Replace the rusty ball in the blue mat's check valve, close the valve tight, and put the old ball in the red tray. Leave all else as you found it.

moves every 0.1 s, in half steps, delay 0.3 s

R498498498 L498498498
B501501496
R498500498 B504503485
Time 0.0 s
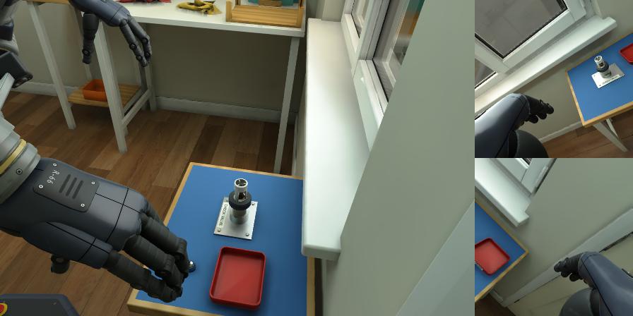C539 R474575299500600500600500501096t515488623i521606624m504606625r487607622l472604602e398582284 L442570417500600500400500499096t515512623i521394624m504394625r487393622l472396602e364571442

B508505471
B511508458
B515510447
B517512438
B519512432
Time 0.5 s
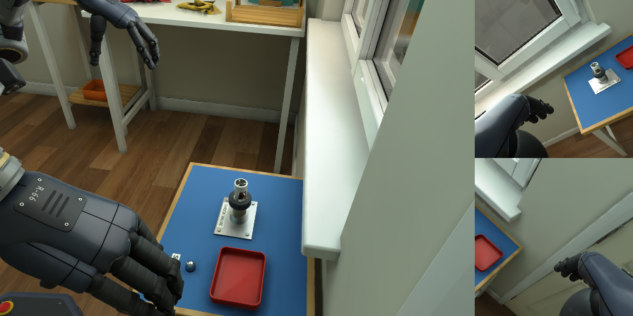C539 R473575292500600500600500495096t515488623i521606624m504606625r487607622l472604602e398582283 L448570412500600500400500505096t515512623i521394624m504394625r487393622l472396602e370571442

B520513429
B520513429
B518512432
B517511438
B515510447
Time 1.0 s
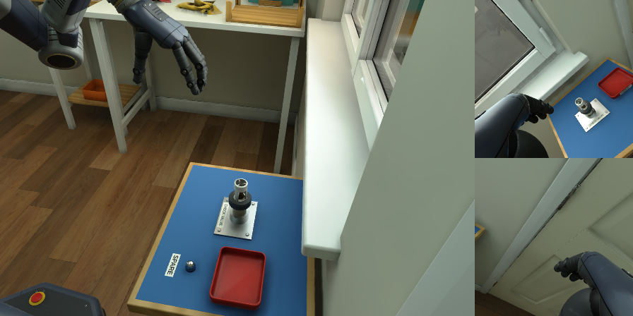C539 R468575267500600500595500470096t515488623i521606624m504606625r487607622l472604602e393582277 L474570389500600500405500530096t515512623i521394624m504394625r487393622l472396602e404571438

B511508458
B507505471
B504503486
hold
hold
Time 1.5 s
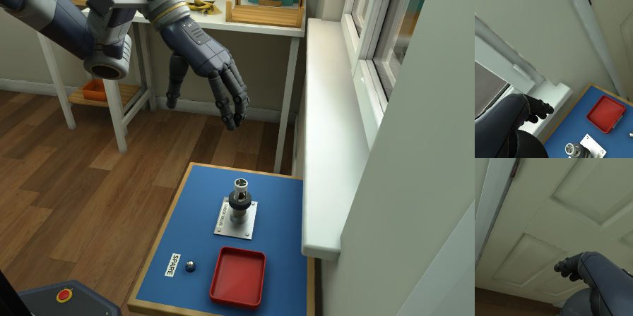C539 R459576247500600500587500451096t515488623i521606624m504606625r487607622l472604602e387582272 L490571365499600500413499549096t515512623i521394624m504394625r487393622l472396602e434571427

hold
hold
hold
hold
Li501500500r500511501l500502501
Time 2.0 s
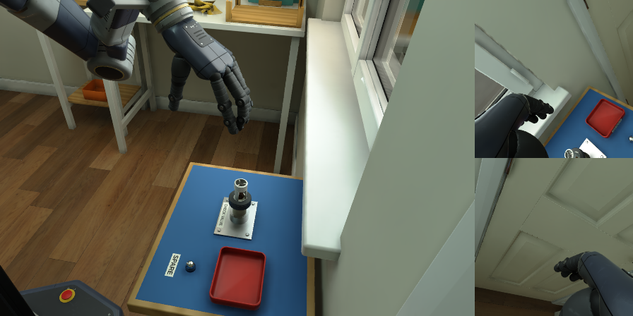C539 R458575246500600500587500450096t515488623i521606624m504606625r487607622l472604602e386582272 L491570364500600500413500550096t515512623i521394624m504394625r487393622l472396602e437571425

Li502500500m501500500r500542494l502524507
Lm502500500r502564467l506554496
Li502500500r503552448l507562468
Lr502525453l504539454
Ll502512462
